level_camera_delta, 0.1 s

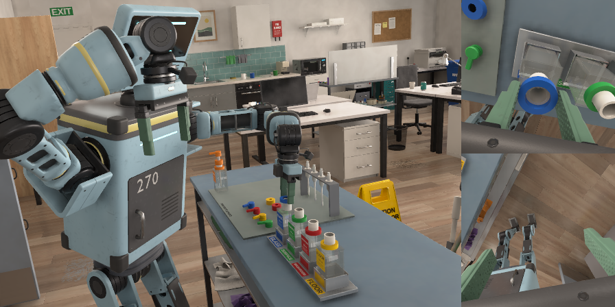R -143 180 826, 0 100 0, -49 0 -87, 110. L 143 500 1282, -8 100 -2, 28 0 -96, 45. Base. Camera 1515, -2 25 97, 100 9 0

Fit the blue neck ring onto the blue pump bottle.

R500500500 L500512499502500494490 B500500500
